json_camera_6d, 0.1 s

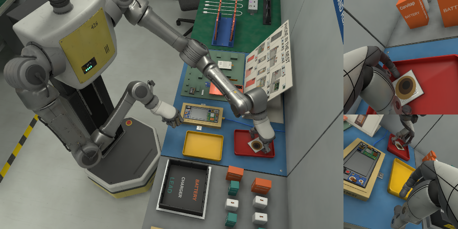R 5 39 1169, 16 59 79, 90 24 -36, 9, tips 17 33 122, 18 69 123, 7 47 80, -11 43 71. L 384 133 1154, 5 55 83, -47 -72 51, 41, tips 13 -10 127, 16 -86 127, 7 -48 68, -11 -47 60. Base. Camera 1860, -6 -56 -82
{"right": {"position": [0.005, 0.039, 1.169], "rotation": [0.398, -0.770, 0.499, 0.904, 0.236, -0.356], "gripper": 0.009, "thumb": [0.017, 0.033, 0.122], "index": [0.018, 0.069, 0.123], "middle": [0.007, 0.047, 0.080], "ring": [-0.011, 0.043, 0.071]}, "left": {"position": [0.384, 0.133, 1.154], "rotation": [-0.879, 0.421, -0.224, -0.474, -0.720, 0.507], "gripper": 0.041, "thumb": [0.013, -0.010, 0.127], "index": [0.016, -0.086, 0.127], "middle": [0.007, -0.048, 0.068], "ring": [-0.011, -0.047, 0.060]}, "base": [0.000, 0.000, 0.000]}

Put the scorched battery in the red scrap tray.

{"right": {"position": [0.005, 0.039, 1.169], "rotation": [0.398, -0.770, 0.499, 0.904, 0.236, -0.356], "gripper": 0.009, "thumb": [0.017, 0.033, 0.122], "index": [0.018, 0.069, 0.123], "middle": [0.007, 0.048, 0.080], "ring": [-0.011, 0.043, 0.071]}, "left": {"position": [0.382, 0.125, 1.145], "rotation": [-0.879, 0.421, -0.223, -0.474, -0.721, 0.506], "gripper": 0.043, "thumb": [0.012, -0.009, 0.127], "index": [0.016, -0.086, 0.127], "middle": [0.007, -0.048, 0.068], "ring": [-0.011, -0.047, 0.060]}, "base": [0.000, 0.000, 0.000]}
